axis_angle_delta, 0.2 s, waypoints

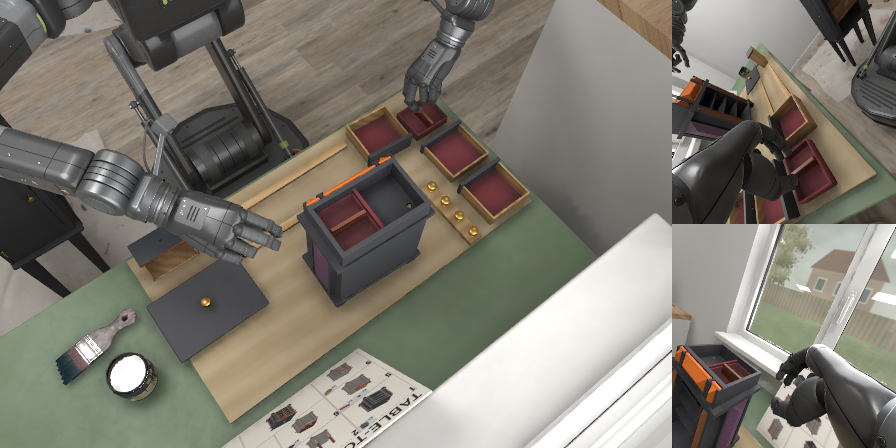R 620 -189 1088, 35 50 -79, 80 29 53, 24, tips 15 27 124, 24 67 125, 6 67 125, -10 40 66, -22 39 60. L 456 295 860, 23 1 -97, 0 100 1, 26, tips 15 -26 125, 24 -67 125, 6 -67 125, -10 -40 66, -21 -39 60. Base. Camera 967 -324 1887, -34 26 -90, 59 81 1

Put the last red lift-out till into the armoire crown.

right position: 0.0 0.0 0.0; gripper: 2.5; thumb: 0.0 0.0 0.0; index: 0.0 0.0 0.0; middle: 0.0 0.0 0.0; ring: 0.0 0.0 0.0; little: 0.0 0.0 0.0
left position: 0.2 -0.1 -1.3; rotation: -0.60 -0.58 -0.56 0.4; gripper: 2.6; thumb: 0.0 0.0 0.0; index: 0.0 0.0 0.0; middle: 0.0 0.0 0.0; ring: 0.0 0.0 0.0; little: 0.1 0.0 0.0
